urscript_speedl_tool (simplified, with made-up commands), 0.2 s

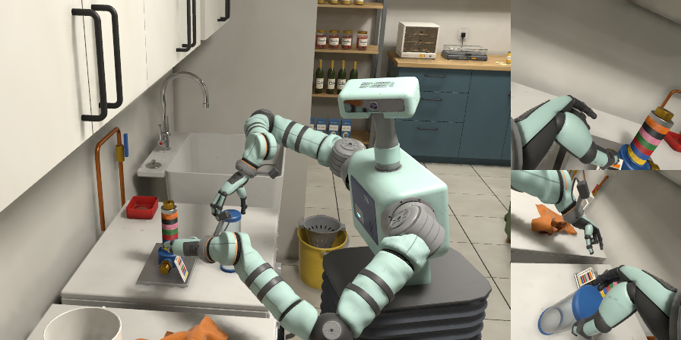R -51 658 1386, 0 100 0, -87 0 -49, 64, tips 13 2 105, 20 79 106, 6 77 105. L -179 683 1253, -29 40 87, 95 0 31, 41, tips 13 -3 104, 12 -76 105, 5 -37 62. Base. Camera 832, 1 36 93, 100 -2 0

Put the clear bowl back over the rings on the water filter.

right: speedl(in_tool([-0.002, 0.000, 0.022, 0.00, 0.00, 0.00]), a=5)
right: rq_move(51)
right: set_thumb([0.001, -0.005, -0.002])
right: set_index([0.000, 0.000, 0.000])
right: set_middle([0.001, 0.005, 0.000])
left: speedl(in_tool([0.000, 0.000, 0.000, 0.00, 0.00, 0.00]), a=5)
left: rq_move(128)
left: set_thumb([0.000, 0.000, 0.000])
left: set_index([0.000, 0.000, 0.000])
left: set_middle([0.000, 0.000, 0.000])
set_base([0.000, 0.000, 0.00])
